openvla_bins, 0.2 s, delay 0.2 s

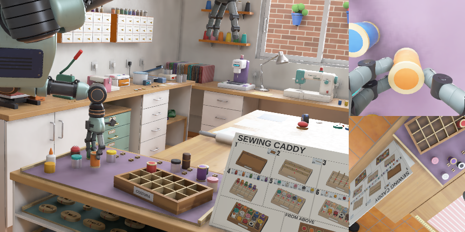R 143 -244 1280, -8 98 21, -36 -22 90, 126, tips 0 -75 146, 12 74 147, -12 74 147. L -301 144 1666, -7 97 22, 58 22 -79, 30, tips 0 24 145, 12 -23 146, -12 -22 146. Base. Camera 1436, 7 -97 -21

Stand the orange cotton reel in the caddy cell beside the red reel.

128 128 128 128 128 128 255 128 128 128 128 128 128 128 128 128 156 122 116 126 153 133 30 128 128 128 128 128 128 128 128 128 128 128 128
